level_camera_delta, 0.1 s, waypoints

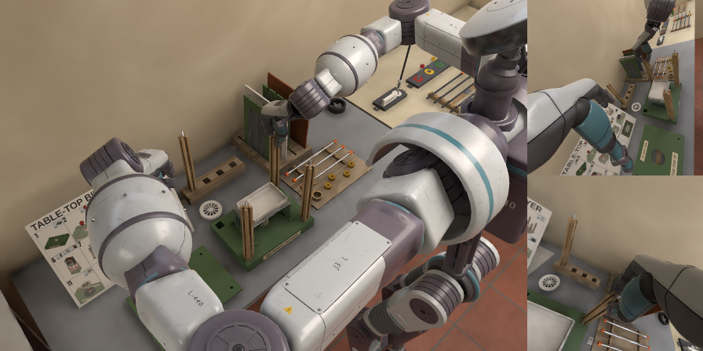R 32 979 1014, 0 100 1, -59 -1 81, 8, tips 22 38 153, 24 77 155, 9 56 79. L -240 814 653, 0 100 0, -6 0 -100, 119, tips 22 14 152, 30 -130 154, 6 -130 154. Base. Camera 1241, 0 75 66, 100 0 0

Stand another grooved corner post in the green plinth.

R500501500500500500510t500492500i499510500m500500502 L501499500500500500500 B500500500
